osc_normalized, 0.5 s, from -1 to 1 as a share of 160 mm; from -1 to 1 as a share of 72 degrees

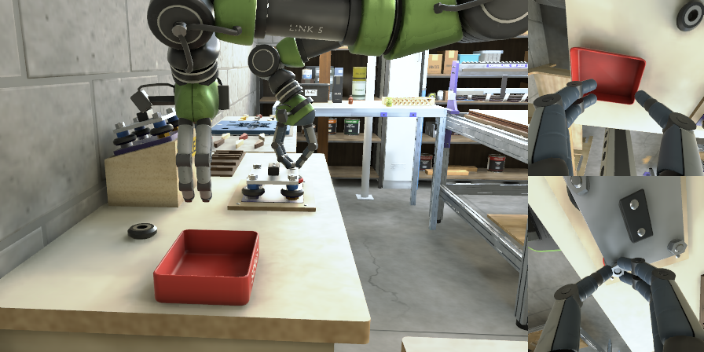R 576 -90 69, 1 1 -100, 100 3 1, 6, tips 0 -12 144, 12 10 146, -12 11 146. L 559 368 131, 0 0 -100, 37 -93 0, 54, tips 0 36 145, 12 -35 146, -12 -35 146. Base. Camera 247 897 291, 37 -90 -24, -93 -38 0

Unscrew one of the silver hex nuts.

[0.006, -0.011, 0.003, -0.002, 0.003, 0.794, 1.00, 0.000, 0.000, 0.000, 0.000, 0.000, 0.000, 0.000, 0.000, 0.000, 0.001, 0.002, -0.001, 0.000, 0.000, 0.000, 0.14, 0.000, 0.000, 0.000, 0.000, 0.000, 0.000, 0.000, 0.000, 0.000, 0.000, 0.000, 0.000]
